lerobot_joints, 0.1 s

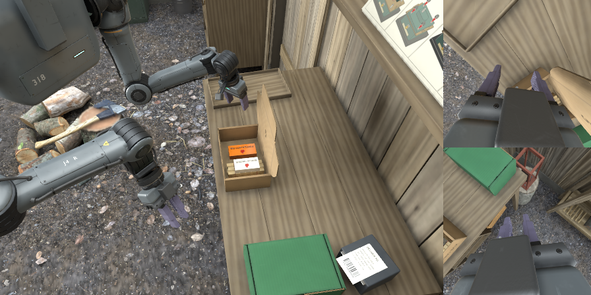R joints 77 25 -94 104 -83 -50 168, 528 -101 212, 58 -10 -81, -1 -99 11, 26. L joints 3 -6 42 113 -52 -105 90, 372 449 128, 9 20 -97, 99 -12 7, 67. Torso joints 578. Base. Camera 883 -363 989, -39 52 -76, 83 55 -5
{"right_j1.pos": 76.7, "right_j2.pos": 24.5, "right_j3.pos": -93.9, "right_j4.pos": 104.2, "right_j5.pos": -82.6, "right_j6.pos": -49.9, "right_j7.pos": 167.5, "right_grip.pos": 28, "left_j1.pos": 3.2, "left_j2.pos": -6.3, "left_j3.pos": 42.2, "left_j4.pos": 113.3, "left_j5.pos": -52.1, "left_j6.pos": -104.9, "left_j7.pos": 90.3, "left_grip.pos": 71, "t1.pos": 577.9, "forward.pos": 0.0, "left.pos": 0.0, "turn_left.pos": 0.0}

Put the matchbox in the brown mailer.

{"right_j1.pos": 76.7, "right_j2.pos": 24.5, "right_j3.pos": -93.9, "right_j4.pos": 104.2, "right_j5.pos": -82.7, "right_j6.pos": -50.0, "right_j7.pos": 167.7, "right_grip.pos": 28, "left_j1.pos": 3.0, "left_j2.pos": -2.5, "left_j3.pos": 48.9, "left_j4.pos": 110.7, "left_j5.pos": -46.7, "left_j6.pos": -104.9, "left_j7.pos": 94.8, "left_grip.pos": 71, "t1.pos": 577.8, "forward.pos": 0.0, "left.pos": 0.0, "turn_left.pos": 0.0}
